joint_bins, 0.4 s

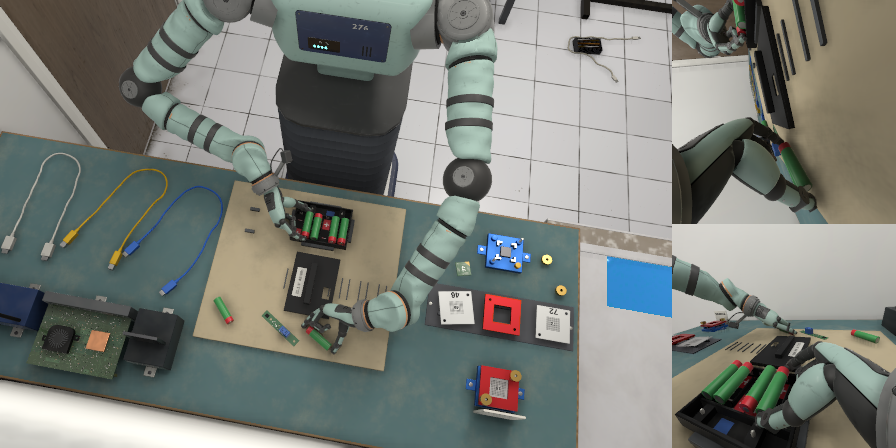R joints 34 50 -66 120 4 -40 132, 401 -29 36, 5 79 -61, 100 -1 7, 40, tips 12 3 105, 13 73 105, 5 37 53. L joints 76 28 -94 40 -21 49 7, 647 50 22, 65 -38 -66, 50 86 0, 49, tips 13 3 105, 13 -81 105, 6 -36 62. Torso joints 265. Base. Camera 842 96 1200, -36 -4 -93, -17 99 2

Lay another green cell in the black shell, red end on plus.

128 128 128 128 128 128 128 139 128 118 128 128 138 128 128 128 128 128 128 128 128 128 128 128 122 128 125 128 128 133 128 128 128 128 128 128 128 128
